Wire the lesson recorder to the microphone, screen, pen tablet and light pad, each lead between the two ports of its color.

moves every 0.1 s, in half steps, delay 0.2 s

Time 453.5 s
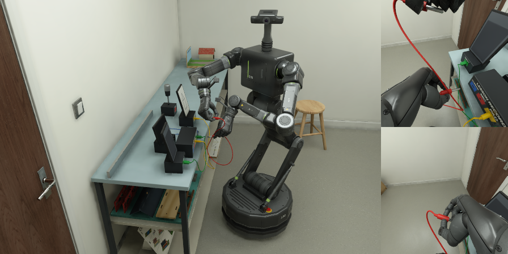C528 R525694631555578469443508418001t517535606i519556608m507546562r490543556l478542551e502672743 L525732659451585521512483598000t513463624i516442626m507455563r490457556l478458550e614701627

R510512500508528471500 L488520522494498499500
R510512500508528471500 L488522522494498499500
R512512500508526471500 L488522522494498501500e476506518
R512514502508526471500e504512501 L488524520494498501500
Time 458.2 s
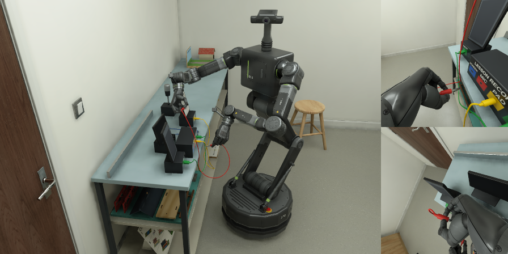C528 R483697664559535427428563471001t518534606i519556607m507546562r490543556l478542551e497687780 L523753669451587503507500600000t513463624i516442626m507455563r490457556l478458550e606711640

R503578496497502504500
R503568496497500504500
R505558497497500504500
R504546499497502504500
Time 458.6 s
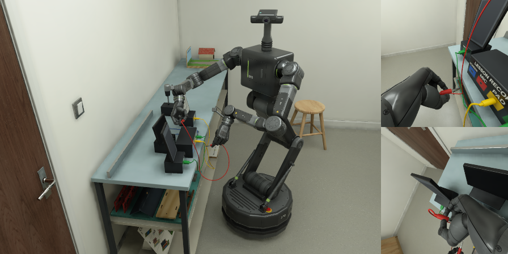C528 R482713664557535426426560471001t518534606i519556607m507546562r490543556l478542551e500693780 L523754670451587503507500600000t513463624i516442626m507455563r490457556l478458550e606711640

R506538499
R506528499
R504520499500500502500
R502512500
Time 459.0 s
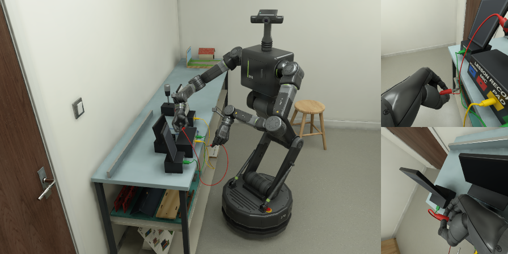C528 R483725663556534425425558470001t518534606i519556607m507546562r490543556l478542551e504699780 L523754670451587503507500600000t513463624i516442626m507455563r490457556l478458550e606711640

hold
hold
hold
hold
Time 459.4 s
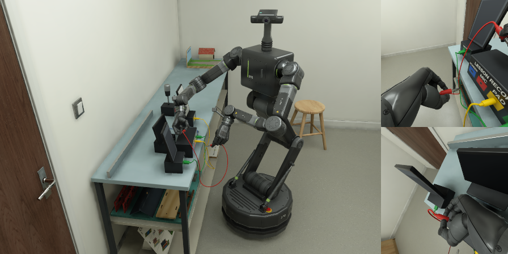C528 R483727663556535425424558470001t518534606i519556607m507546562r490543556l478542551e504700780 L523754669451587503507500600000t513463624i516442626m507455563r490457556l478458550e606711640

hold
R505496497 L502498498
L505498497
hold
hold
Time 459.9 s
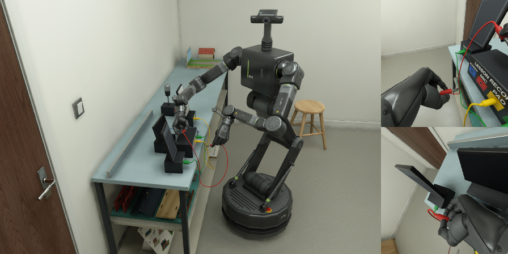C528 R483727663556535425424558470001t518534606i519556607m507546562r490543556l478542551e504700780 L523754669451587503507500600000t513463624i516442626m507455563r490457556l478458550e606711640

hold
L485502503500504508500
L470504506503506515500
L462504507504506521500
